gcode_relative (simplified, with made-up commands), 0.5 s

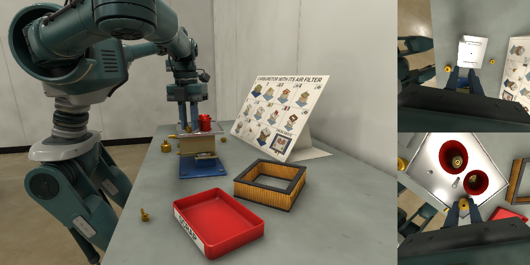R 359 -161 146, 0 0 -100, 85 -52 0, 22. L 346 156 232, 0 0 -100, 99 -12 0, 22. Base. Camera 342 -826 295, 6 97 -25, 100 -8 -5

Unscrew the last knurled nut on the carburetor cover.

T1 G91 G1 X0.2 Y0.0 Z0.5 A-0.3 B0.3 C-17.7 S37.4
